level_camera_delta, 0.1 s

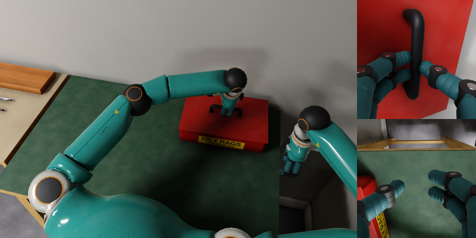R 339 779 497, 2 100 9, -20 10 -97, 28, tips 0 -23 145, 12 22 146, -12 22 147. L 188 808 765, 6 92 40, 17 -40 90, 7, tips 0 11 145, 12 -13 147, -12 -13 146. Base. Camera 924, 1 75 66, 100 -1 0

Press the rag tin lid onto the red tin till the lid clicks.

R500500500500500500501t500500500i500500500m500500500 L499499500500500500499t500501500i500499500m500499500
